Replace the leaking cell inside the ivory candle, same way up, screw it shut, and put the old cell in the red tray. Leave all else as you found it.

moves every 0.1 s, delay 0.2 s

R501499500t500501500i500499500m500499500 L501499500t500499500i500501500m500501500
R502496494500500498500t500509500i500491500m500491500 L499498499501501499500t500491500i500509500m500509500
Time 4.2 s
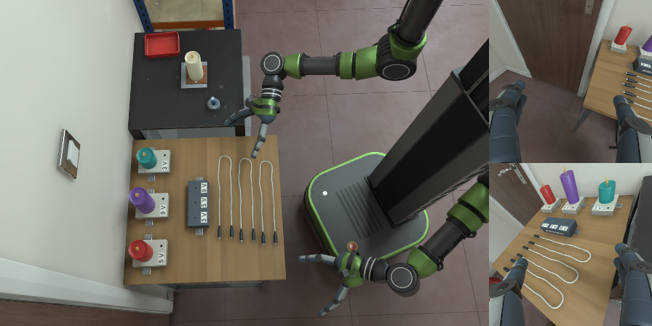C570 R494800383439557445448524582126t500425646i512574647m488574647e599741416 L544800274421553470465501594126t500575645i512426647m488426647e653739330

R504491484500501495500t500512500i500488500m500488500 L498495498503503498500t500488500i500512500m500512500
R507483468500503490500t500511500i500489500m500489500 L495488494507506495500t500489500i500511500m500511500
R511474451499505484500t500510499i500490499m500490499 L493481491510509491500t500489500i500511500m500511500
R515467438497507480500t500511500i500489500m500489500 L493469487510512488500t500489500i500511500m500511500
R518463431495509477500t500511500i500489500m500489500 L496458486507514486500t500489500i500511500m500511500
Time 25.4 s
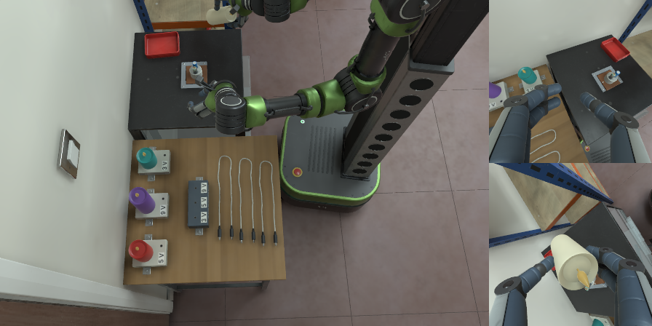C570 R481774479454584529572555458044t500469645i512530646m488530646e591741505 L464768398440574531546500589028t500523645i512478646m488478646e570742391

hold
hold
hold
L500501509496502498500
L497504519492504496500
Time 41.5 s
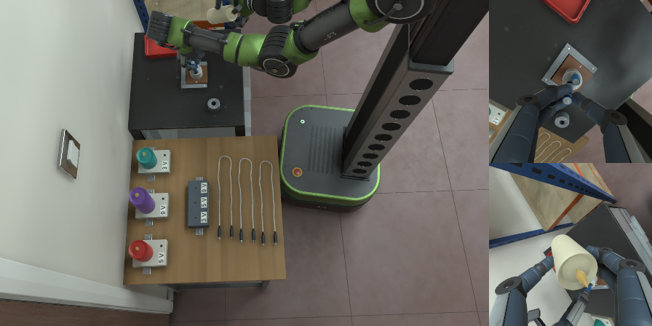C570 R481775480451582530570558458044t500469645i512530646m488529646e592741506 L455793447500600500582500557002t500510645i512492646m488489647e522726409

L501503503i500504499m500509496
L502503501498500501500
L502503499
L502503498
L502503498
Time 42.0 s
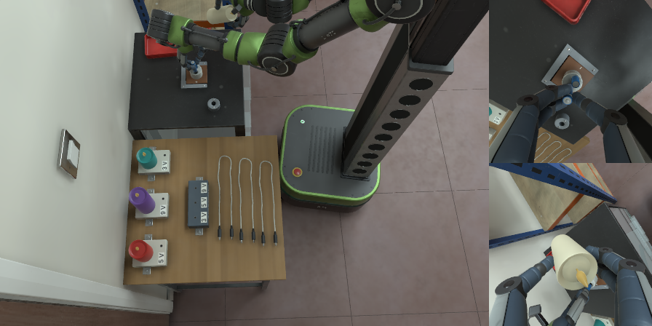C570 R481775480451582530570558458044t500469645i512530646m488529646e592741506 L455795448499600497582502557002t500510645i512491646m488489646e521726410

L502503498
L502503499
L502503499
L502504499
L501503500
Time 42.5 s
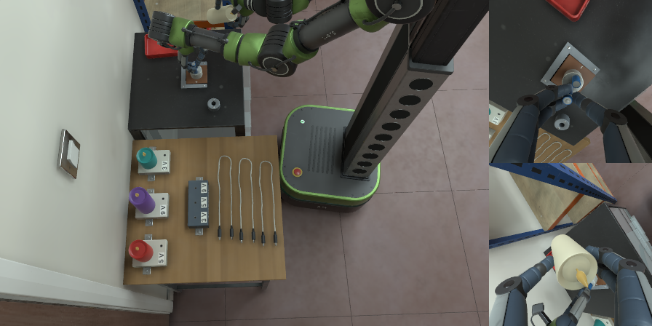C570 R481775480451582530570558458044t500469645i512530646m488529646e592741506 L455796448499600497582503557002t500510645i512491646m488489646e522726410

L501502500
hold
hold
hold
L501502500
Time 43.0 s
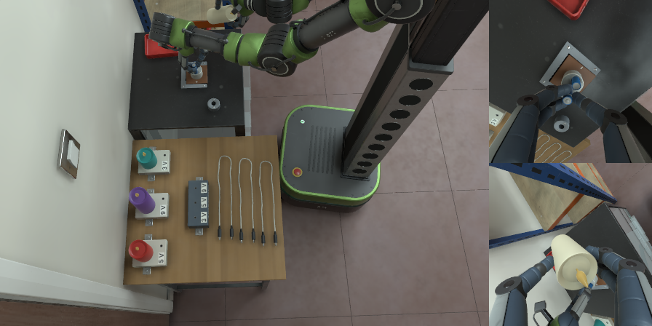C570 R481775480451582530570558458044t500469645i512530646m488529646e592741506 L455797448499600497582503557002t500510645i512491646m488489646e521726410

L501504500
L501508499
L501510499
L501510499
L501508500t500494498m500506498
L501505500t500498499i500501499m500502499
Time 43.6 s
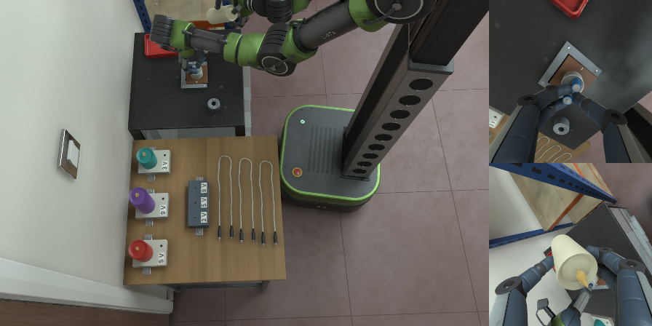C570 R481775480451582530570558458044t500469645i512530646m488529646e592741506 L455800447499600497582503557002t500510645i512491646m488489646e521725410

Lt500501500i500499500m500499500
Lt500502500i500497500m500498500
Lt500503500i500496500m500497500
Lt500504500i500495500m500496500
Lt500509500i500490500m500491500
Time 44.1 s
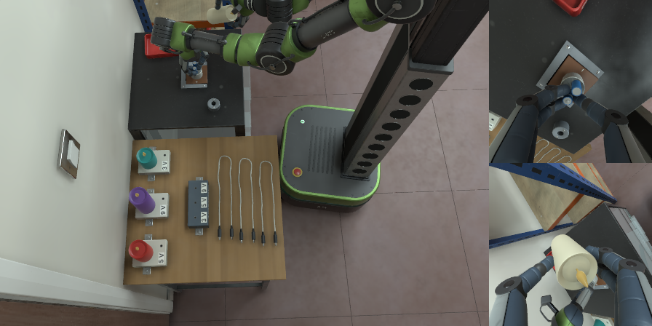C570 R481775480451582530570558458044t500469645i512530646m488529646e592741506 L455802448499600497582503557004t500511645i512491646m488488647e520725410

Li500492500m500493500
Lm500496500
hold
hold
hold
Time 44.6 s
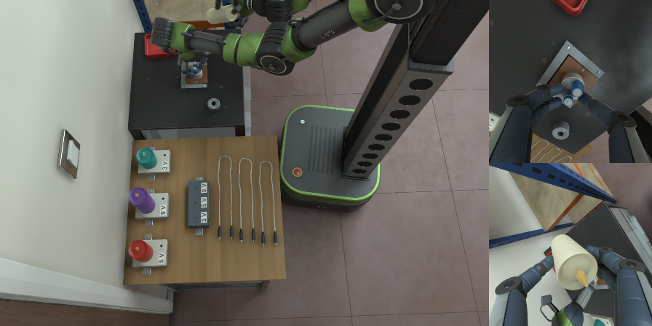C570 R481775480451582530570558458044t500469645i512530646m488529646e592741506 L455802448499600497582503557023t500521645i512481646m488480647e520725410

L501495500
L501490500
L501480500499500502500
L502472499498500505500t500504500i500496500m500496500
L504464493497498511500t500513500i500487500m500487500
R501499499500500499500 L507461484498496517500t500520500i500479500m500480500
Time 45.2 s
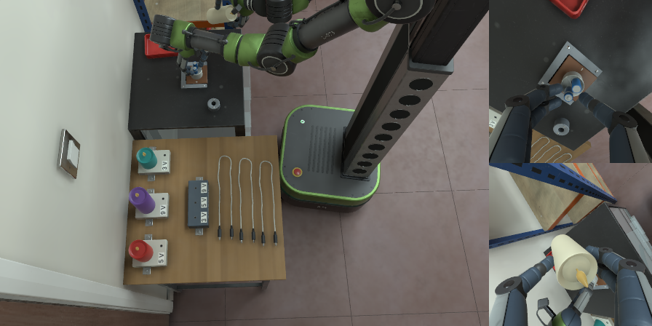C570 R481775480451582530570558458044t500469645i512530646m488529646e592741506 L455799448498600497582504557024t500521645i512480646m488480647e521725410

R497498495499500494500 L510463468504492519500t500525500i500474500m500475500
R492497490499499487500 L512468452511489519500t500527500i500473500m500473500
R483495481497496475500 L513472439518487517500t500526500i500476500m500472500
R475494473496493466500 L513475433522486517500t500524500i500478500m500474499
R470493468494487460500 L513476431523485516500m500483499
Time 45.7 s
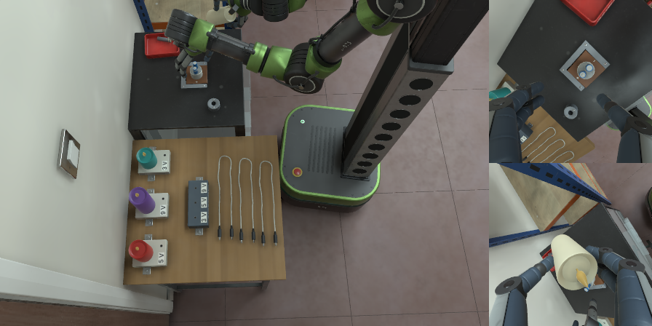C570 R480775479458586529575551458044t500469645i512530646m488529646e590741504 L457784437475597500573519565087t500553646i512448647m488449647e538735402

R469493467492481459500 L514477431523485516500t500510499i500489499m500490499
R470492468490474462500 L514477433523485516500i500494500
R471492469487470466500 L514478438522485516500i500496500m500499500
R472492469486468473500 L512482449518488513500
R473493470486470479500 L509486463513491510500
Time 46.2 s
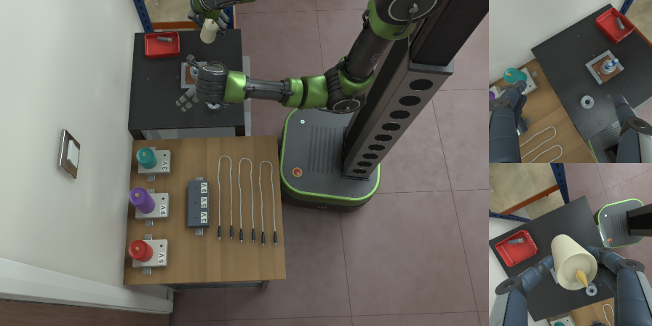C570 R468773465506599516597498477044t500469645i512530646m488529646e562738489 L462773409452584524554508584126t500575645i512427647m488426646e562741391

R474494470489477486500 L505492479507495506500
R476496471492485492500
R480502476
R486510482
R493520490
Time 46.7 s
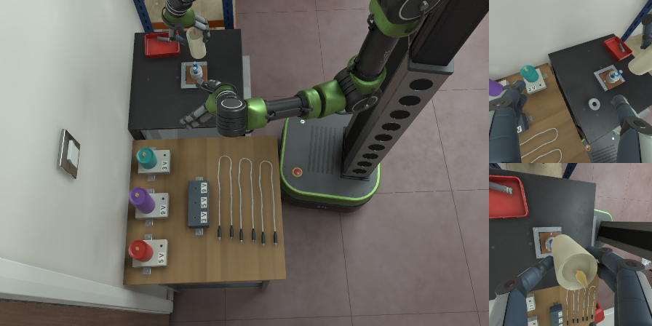C570 R457771452528596506595471514044t500469645i512530646m488529646e539727483 L464769396440574530545500589126t500575645i512426647m488426646e571742392

R498526496
R501531499
R501531501
R501526501
R501519501
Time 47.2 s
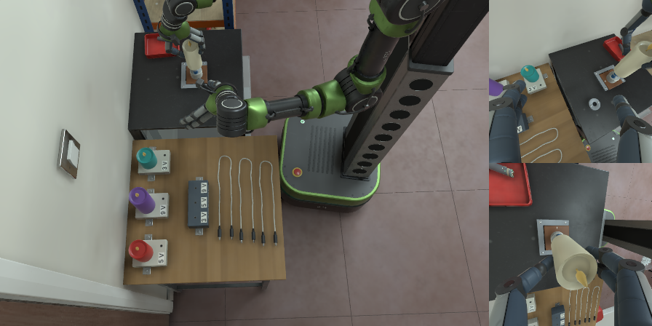C570 R454780448528596506594471515044t500469645i512530646m488529646e535724480 L464769396440574530545500589126t500575645i512426647m488426646e571742392

hold
hold
R502500501
hold
hold
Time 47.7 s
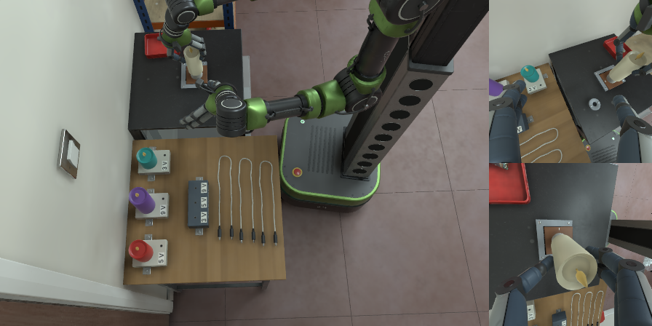C570 R454787448528596506595471515044t500469645i512530646m488529646e535725480 L464769396440574530545500589126t500575645i512426647m488426646e571742392

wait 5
R500499501
R500499502
R500500502
R500501502
R501503501
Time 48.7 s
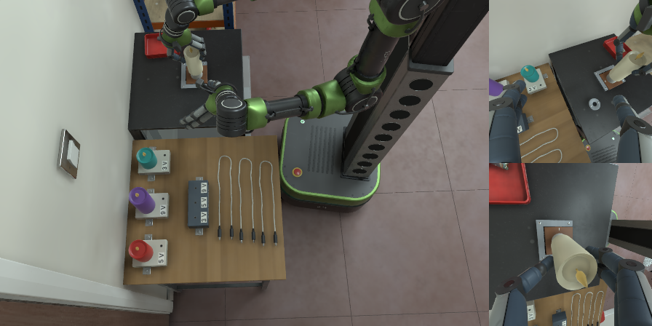C570 R454787449528596506595472515044t500469645i512530646m488529646e535725481 L464769396440574530545500589126t500575645i512426647m488426646e571742392

R501503501
R501503500
R501503501
R501503501
R501503501
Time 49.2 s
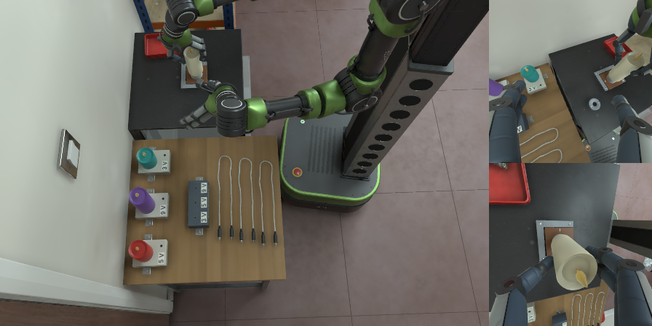C570 R454789449528596506595471515044t500469645i512530646m488529646e535724481 L464769396440574530545500589126t500575645i512426647m488426646e571742392

hold
hold
hold
R502503501
R502508501
R502512501
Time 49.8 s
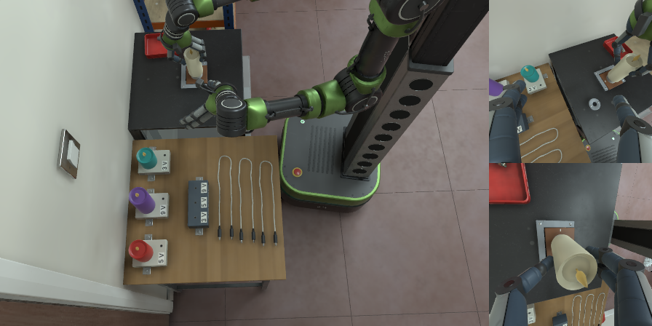C570 R454790449528596506595472515044t500469645i512530646m488529646e535724481 L464769396440574530545500589126t500575645i512426647m488426646e571742392

R502512501
R502508501
R502504501500501500500
R501500502500510500500
R501499502500521500500
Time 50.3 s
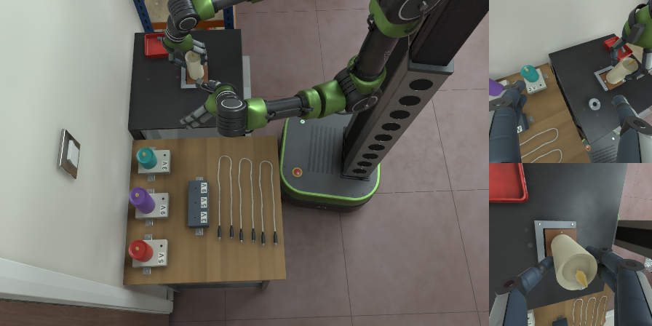C570 R454794449528596506595471515044t500469645i512530646m488529646e535724480 L464769396440574530545500589126t500575645i512426647m488426646e571742392

R501499503500538500500
R501499503500551500500
R501499504500559500500
R502499503500562500500
R502499503501562500500
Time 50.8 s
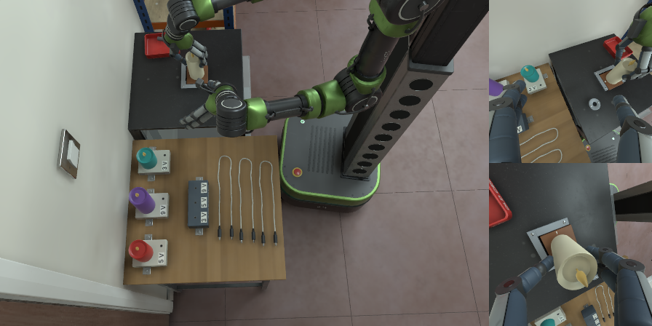C570 R454794449528596493592471473044t500469645i512530646m488529646e535724480 L464769396440574530545500589126t500575645i512426647m488426646e571742392

R503499503501562500500
R503499503501562500500
R503499502500563500500
R503499502500563500500
R503499501500563500500
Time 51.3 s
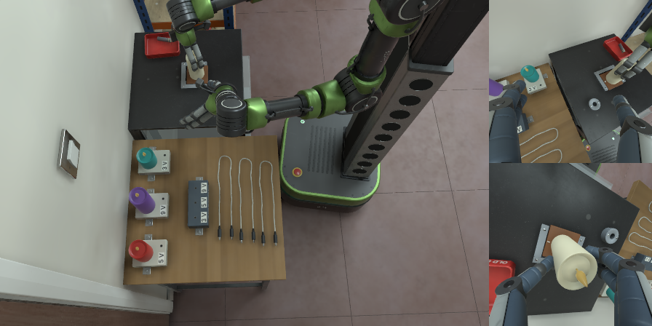C570 R454795450514596475543472414044t500469645i512530646m488529646e534724480 L464769396440574530545500589126t500575645i512426647m488426646e571742392

R503499501500563500500
R503499500500563500500
R503499500500562500500
R503499500500562500500
R503499500500562500500
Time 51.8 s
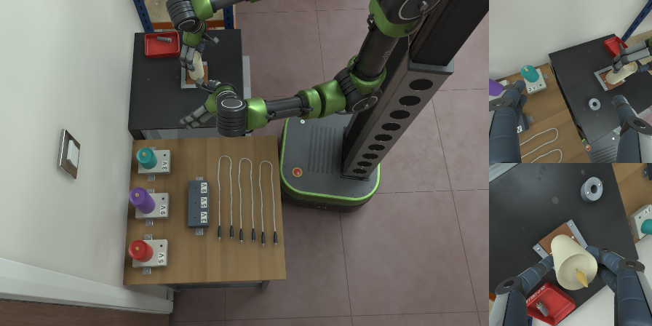C570 R455795450486596476450472418044t500469645i512529646m488529646e534723480 L464769396440574530545500589126t500575645i512426647m488426646e571742392

R503499499500563500500
R503499499500563500500
R503499499500563500500
R502499499500563500500
R501499498500563501500
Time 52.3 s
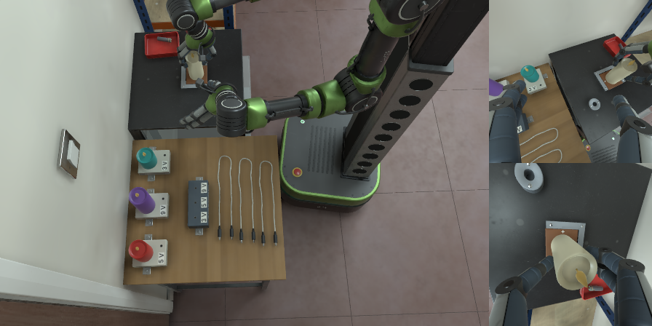C570 R455795449472596497405472489044t500469645i512529646m488529646e534723480 L464769396440574530545500589126t500575645i512426647m488426646e571742392

R501499498500563501500
R500499498500563501500
R500499499500563500500
R500499499500562500500
R499499500500562501500
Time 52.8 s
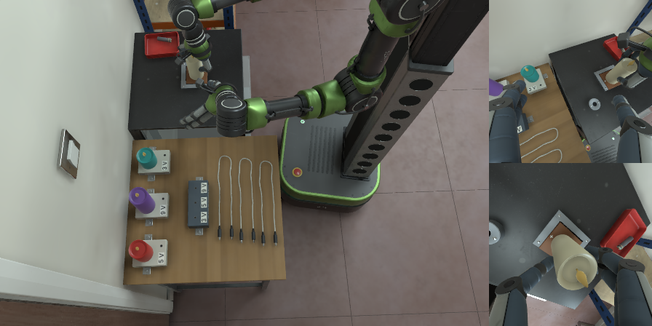C570 R455795449480596521434471569044t500469645i512530646m488529646e534724481 L464769396440574530545500589126t500575645i512426647m488426646e571742392

R499499500500562501500
R499499500500563501500
R499499501500563501500
R499499501500563501500
R499500502500561501500
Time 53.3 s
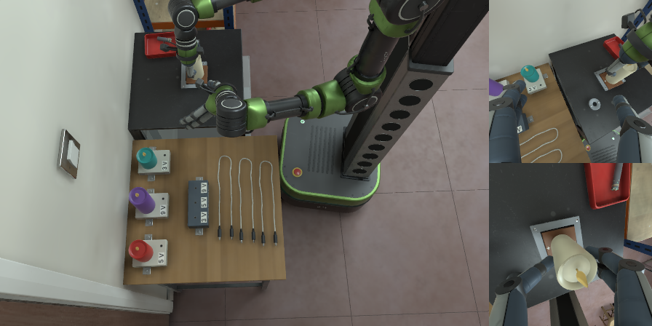C570 R455795449505596529514471595044t500469645i512529646m488529646e534724481 L464769396440574530545500589126t500575645i512426647m488426646e571742392

R499499501500552501500
R500499501500541501500
R501499500500525500500
R501499501501512500500
hold
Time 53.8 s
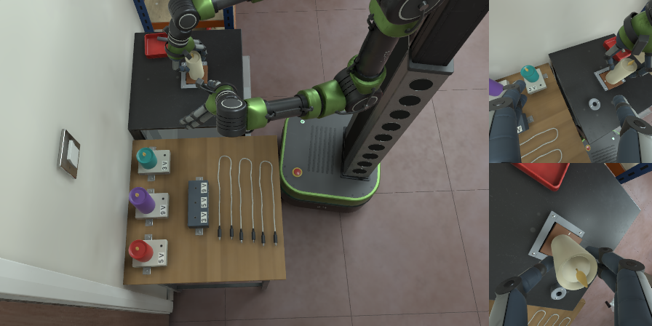C570 R454795449522596518574472561044t500469645i512530646m488529646e535724481 L464769396440574530545500589126t500575645i512426647m488426646e571742392

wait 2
Rt500516496i500487496m500487496
Rt500505499i500495499m500496499
Rt500499500i500501500m500501500
R501499500499500500500t500498500i500502500m500502500
Rt500497500i500503500m500503500
Rt500496500i500504500m500504500
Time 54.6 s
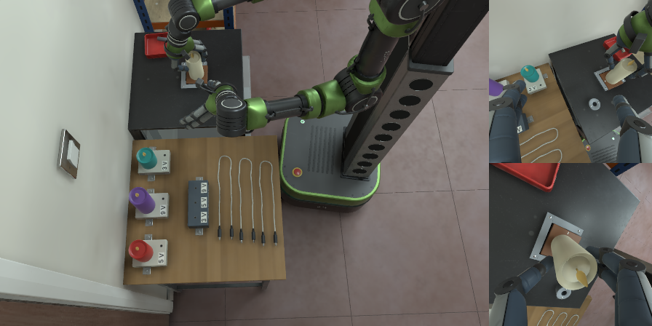C570 R454795449523596517580471553045t500468645i512530646m488530646e535724481 L464769396440574530545500589126t500575645i512426647m488426646e571742392

Rt500494500i500507500m500508500
Rm500506500
R502500501
hold
R502499501500498500500
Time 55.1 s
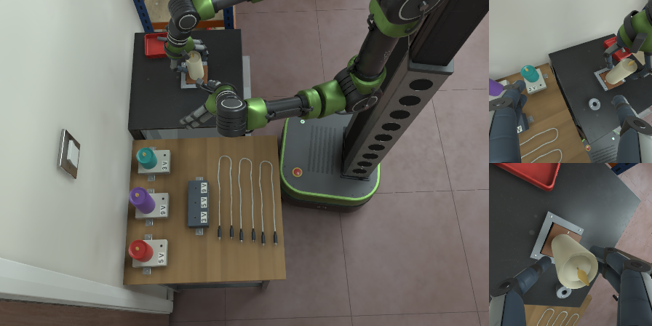C570 R454795448523596516580472553059t500461645i512538646m488538646e535724481 L464769396440574530545500589126t500575645i512426647m488426646e571742392

R501499501501489499500
R501498501502475498500
R502498500502457498500
R503498500501442499500
R504499499500433499500
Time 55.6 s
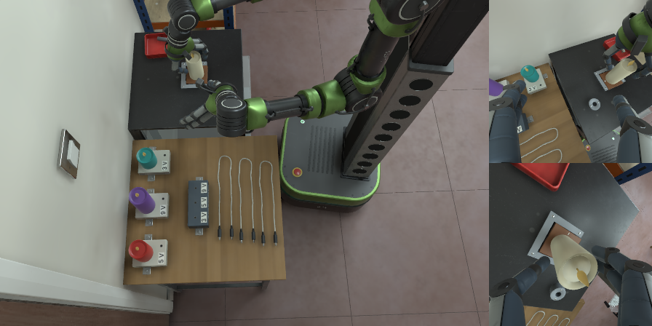C570 R454795449523595519573470561062t500460645i512539646m488539646e534724480 L464769396440574530545500589126t500575645i512426647m488426646e571742392

R505500500499430500500
R504499500499429500500
R504500501499429500500
R503499501500428500500
R503500502500428499500
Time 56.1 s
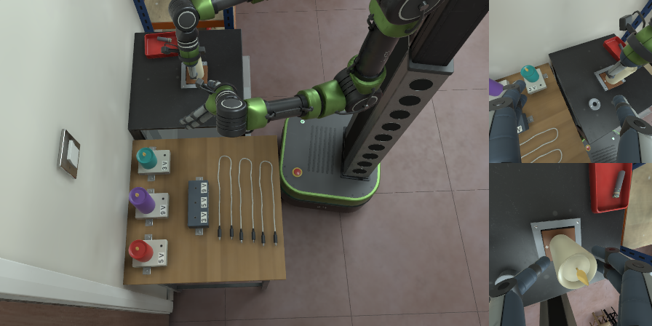C570 R455795449495595531486469594062t500460645i512539646m488539646e535724480 L464769396440574530545500589126t500575645i512426647m488426646e571742392

R503499502500429499500
R503499503500429499500
R503499503500429500500
R502499504500429500500
R502499504500429500500
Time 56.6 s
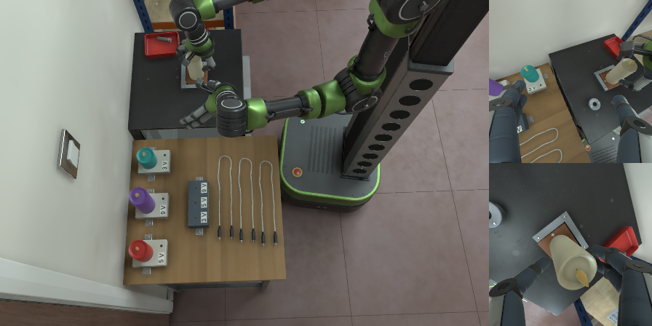C570 R455795449472595514416469544062t500460645i512539646m488539646e535725481 L464769396440574530545500589126t500575645i512426647m488426646e571742392

R501499504500429499500
R500500503500428499500
R499499503501428499500
R499499502501428500500
R499499502501431500500
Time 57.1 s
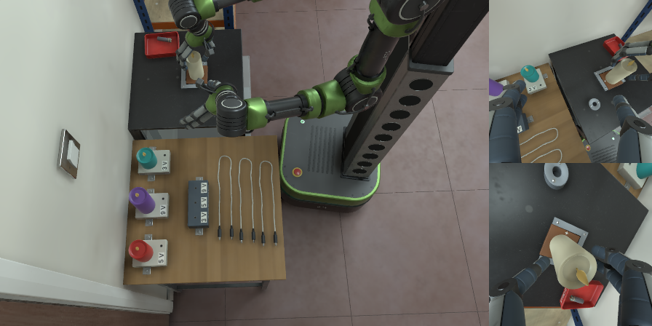C570 R455795450476595480425469441062t500460645i512539646m488539646e535725481 L464769396440574530545500589126t500575645i512426647m488426646e571742392

R500499502500440500500
R500499502500453500500t500504500i500496500m500496500
R501499501500471500500t500505500i500495500m500495500
Rt500505500
Rt500505500i500495500m500495500
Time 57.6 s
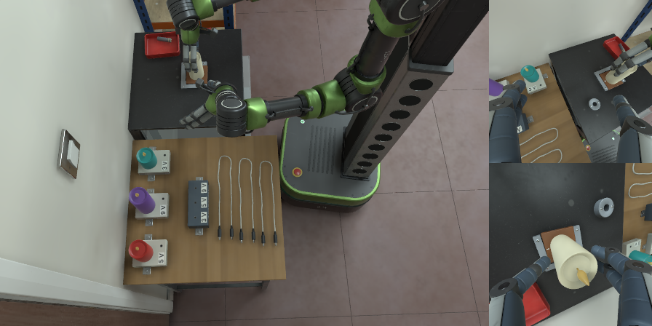C570 R454795450498595469493469405061t500461645i512539646m488538646e534724481 L464769396440574530545500589126t500575645i512426647m488426646e571742392

Rt500505500i500495500m500496500
Rt500505500m500496500
Rt500499500i500495500m500496500
Rt500505499i500497500m500497500
Rt500513497i500491499m500491499
Rt500522494i500486497m500486497
R501499501500502500500t500523493i500484496m500484496
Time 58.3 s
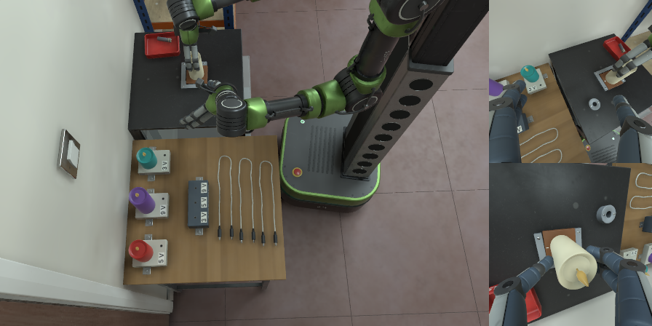C570 R454795450502595469504469405047t500467646i512531647m488531646e534724481 L464769396440574530545500589126t500575645i512426647m488426646e571742392

R502499501500510500500t500523493i500483496m500483496
R502499500500522500500
R503499500499538501500
R504499499499552501500
R504499499500560500500
R504499499500563500500
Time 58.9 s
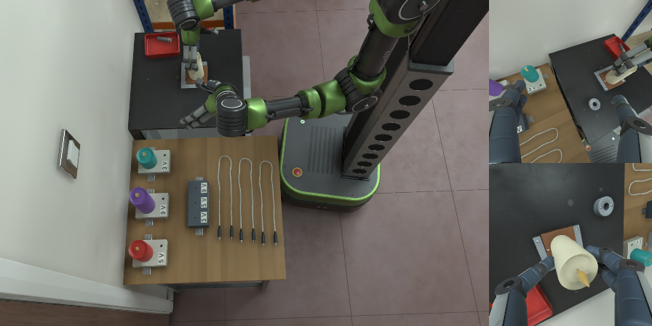C570 R455795450495595470484469406044t500469645i512530646m488530646e535724481 L464769396440574530545500589126t500575645i512426647m488426646e571742392

R503499499500564500500
R503499499500564500500
R502499498499564500500
R502499498499564500500
R501499498500564500500
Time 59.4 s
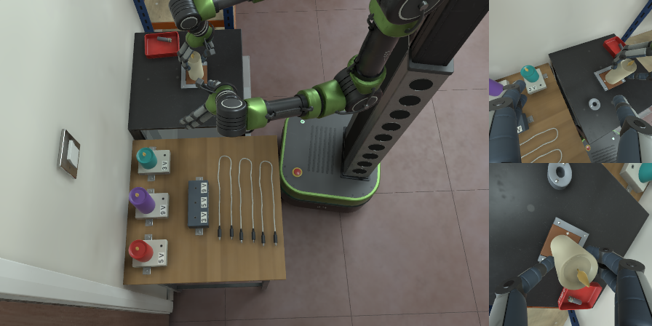C570 R455795449474595483422469446044t500469645i512530646m488530646e536725481 L464769396440574530545500589126t500575645i512426647m488426646e571742392

R501499499500564500500
R500499499500564500500
R500499499500564501500
R500499499500564501500
R500499499500564501500
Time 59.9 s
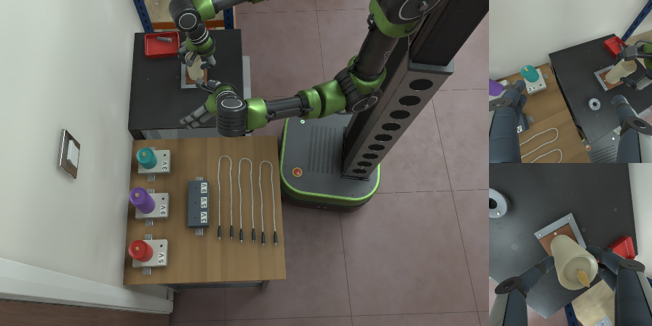C570 R455795449471595511410469531044t500469645i512530646m488530646e535724480 L464769396440574530545500589126t500575645i512426647m488426646e571742392

R499499500499564501500
R499499500499564500500
R499499501500564500500
R499499501500562500500
R499499501500553501500
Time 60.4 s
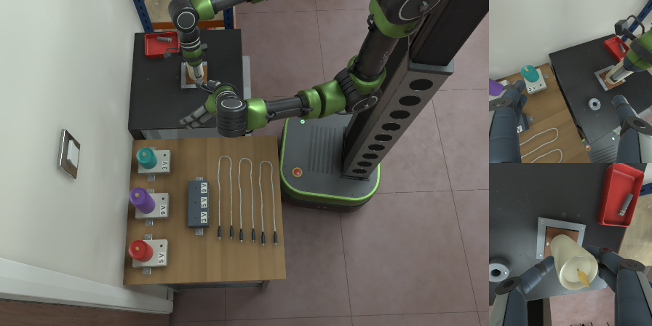C570 R454795448491595530472469591044t500469645i512530646m488531646e534724480 L464769396440574530545500589126t500575645i512426647m488426646e571742392

R500499501500541501500
R501499502500525501500
hold
hold
R502499501501502500500
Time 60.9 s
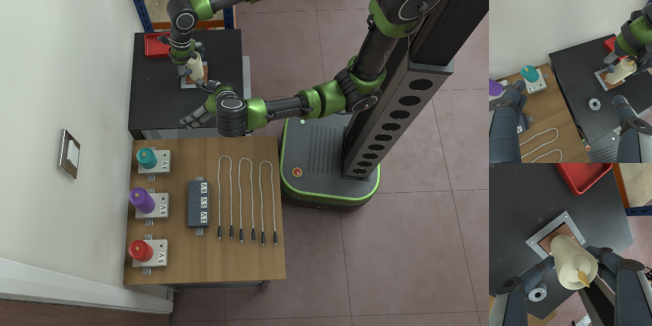C570 R454795448515595527546469583044t500470645i512530646m488531647e533723480 L464769396440574530545500589126t500575645i512426647m488426646e571742392

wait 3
Rt500511498i500491498m500491498
Rt500499500i500499500m500499500
Rt500499500i500501500m500501500
Rt500498500i500503500m500503500
Rt500497500i500504500m500504500
Rt500495500i500506500m500505500
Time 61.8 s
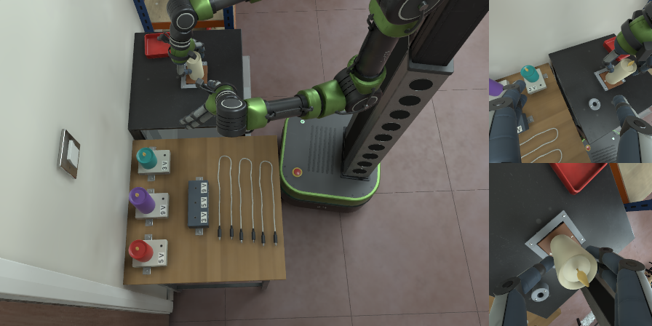C570 R454795449516595526549469582046t500468645i512531647m488531647e534723480 L464769396440574530545500589126t500575645i512426647m488426646e571742392

Rt500494500
Rt500496501i500503500
Rt500499501
hold
R501495501t500492500i500508500m500509500
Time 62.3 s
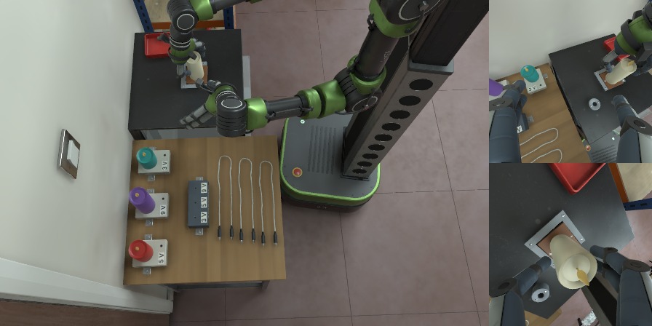C570 R454795449516595527550469581059t500461646i512537647m488537647e534723480 L464769396440574530545500589126t500575645i512426647m488426646e571742392

R501487501t500483500i500517500m500517500
R501474501t500476500i500524500m500524500
R501458501t500476500i500524500m500526500
R503448502499498501500t500480499i500517500m500517500
R507445504498495502500t500488500i500511500m500512500
R516452510496488505500t500493499i500508499m500506499
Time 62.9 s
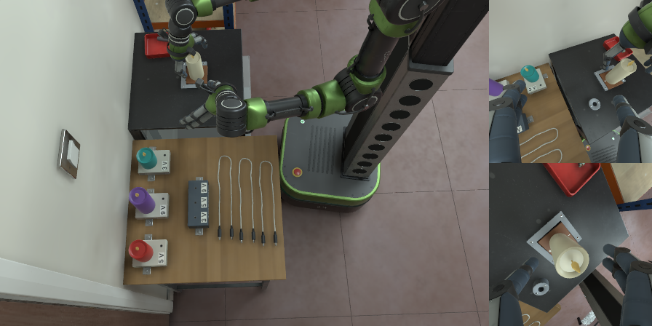C570 R454790449516595527550469581097t500442646i512557647m488556647e534724480 L464769396440574530545500589126t500575645i512426647m488426646e571742392

R527463518493478510500
R537474525490470516500
R544481530488465521500m500501500
R548484531488464525500 L502499502
R548486532489464529500
